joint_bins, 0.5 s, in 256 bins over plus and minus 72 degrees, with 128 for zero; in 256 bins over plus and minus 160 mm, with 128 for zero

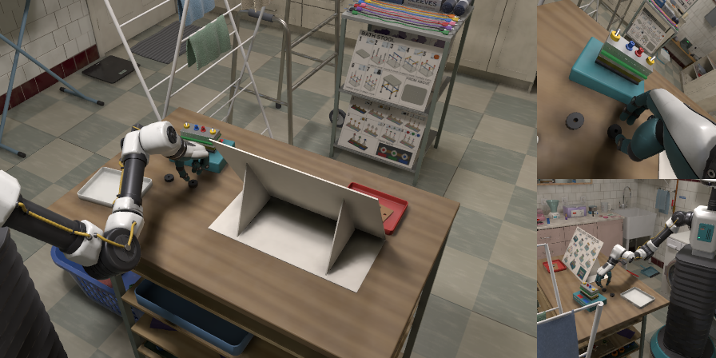R joints 12 36 100 17 -78 34, 488 -460 49, 0 0 -100, 87 -49 0, 24, tips 15 30 123, 23 68 125, 6 68 124, -10 40 65, -21 39 59. Torso joints 360. Base. Camera -612 -786 993, 76 7 -65, 9 -100 -1

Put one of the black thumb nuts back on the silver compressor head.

128 128 127 128 128 128 95 128 128 128 128 128 128 128 128 128 128 128 128 128 128 128 128 128 128 128
